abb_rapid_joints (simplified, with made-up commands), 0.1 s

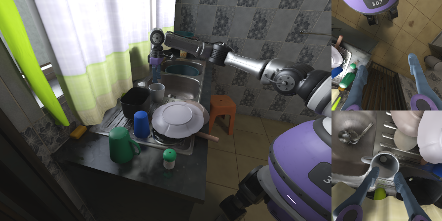R joints -3 88 19 65 81 -104 20, 339 -748 151, 0 0 -100, 72 69 0, 38. L joints 132 10 -92 86 -49 97 -102, 377 -8 355, 0 0 -100, 0 100 0, 100. Torso joints 261. Camera 693 -64 510, -42 -68 -60, -87 50 4
T_ROB_R: MoveAbsJ [-2.8,88.0,19.0,64.9,80.9,-103.5,19.5], v10, fine, tool0;
T_ROB_R: g_MoveTo 38.0;
T_ROB_L: MoveAbsJ [131.6,10.1,-92.4,86.2,-49.3,97.3,-101.9], v10, fine, tool0;
T_ROB_L: g_MoveTo 100.0;
Set_torso [260.8];

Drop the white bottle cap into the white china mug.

T_ROB_R: MoveAbsJ [-2.1,91.4,18.8,68.6,85.1,-106.0,24.4], v300, fine, tool0;
T_ROB_R: g_MoveTo 78.0;
T_ROB_L: MoveAbsJ [131.6,10.0,-92.4,86.1,-49.3,97.3,-101.9], v10, fine, tool0;
